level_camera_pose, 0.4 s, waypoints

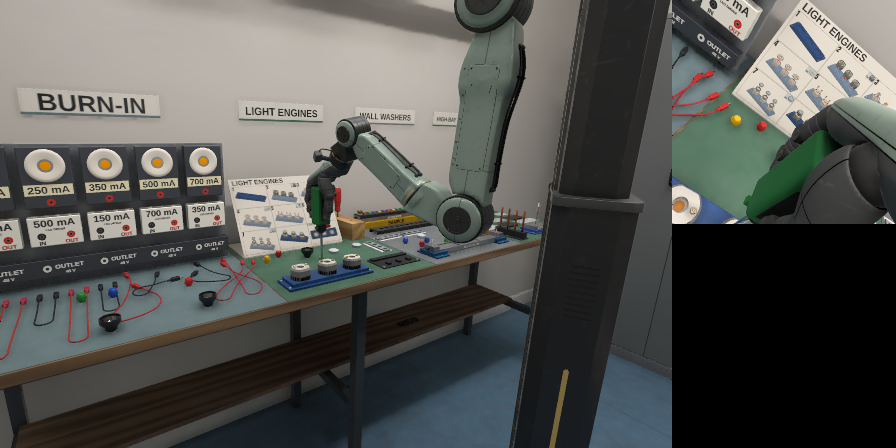R -39 234 1062, 1 100 0, -55 0 84, 36, tips 19 29 148, 31 83 150, 8 85 149, -14 52 68. Base. Camera 1233, 0 24 97, 100 -2 0
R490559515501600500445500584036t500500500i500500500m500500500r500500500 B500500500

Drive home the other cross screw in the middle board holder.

R491561515502600500445501584021t501526493i498488497m499487496
